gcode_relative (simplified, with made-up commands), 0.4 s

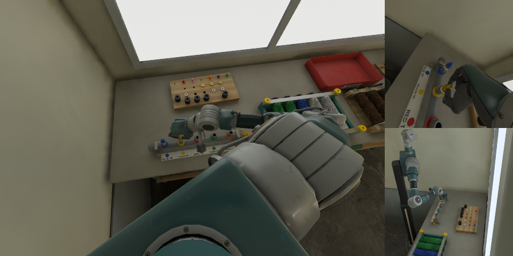R 329 -128 106, 5 2 -100, 64 77 5, 2, tips 18 34 106, 19 57 108, 6 45 64, -10 43 57, -22 41 52. Base. Head -34 66. Camera 100 -39 755, 34 -23 -91, -57 -82 0

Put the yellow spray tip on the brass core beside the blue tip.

G91 G1 X0.5 Y0.2 Z-0.1 A0.0 B0.0 C-0.2 S6.4
M100 (thumb) 0.0 -3.6 0.5
M100 (index) -0.2 5.5 0.8
